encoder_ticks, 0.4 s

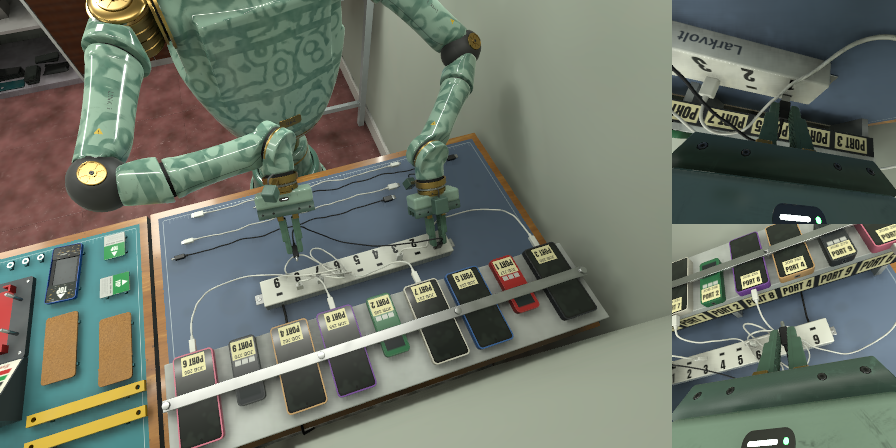R joints 81 32 -102 123 67 -119 -30, 472 -137 173, 69 -19 -70, -26 -97 0, 11. L joints 51 42 -74 96 34 -58 75, 569 188 66, 69 -14 -71, 19 98 -1, 15. Torso joints 389. Base. Camera 781 -194 832, -42 21 -88, 47 88 -1
2966,2409,890,3443,2813,689,1712,11,2627,2520,1210,3146,2437,1385,2901,15,389,0,0,2048

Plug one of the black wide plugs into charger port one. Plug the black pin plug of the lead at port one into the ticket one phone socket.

2966,2408,891,3439,2812,693,1707,0,2626,2510,1206,3121,2440,1399,2890,0,389,0,0,2048
